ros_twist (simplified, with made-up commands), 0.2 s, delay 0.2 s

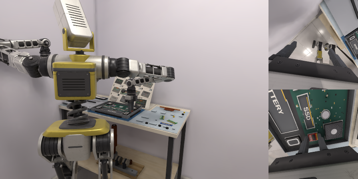R 312 -308 30, 0 -1 -100, 81 -59 1, 29. L 370 290 294, 0 0 -100, 0 -100 0, 110. Base. Camera -816 -156 427, 97 -15 -20, -15 -99 3

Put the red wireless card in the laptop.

right_twist: {linear: {x: -0.001, y: 0.004, z: 0.009}, angular: {x: 0.02, y: 0.01, z: 0.00}}
right_gripper: {position: 0.039}
left_twist: {linear: {x: 0.000, y: 0.000, z: 0.000}, angular: {x: 0.00, y: 0.00, z: 0.00}}
left_gripper: {position: 0.110}
cmd_vel: {linear: {x: 0.000, y: 0.000}, angular: {z: 0.00}}
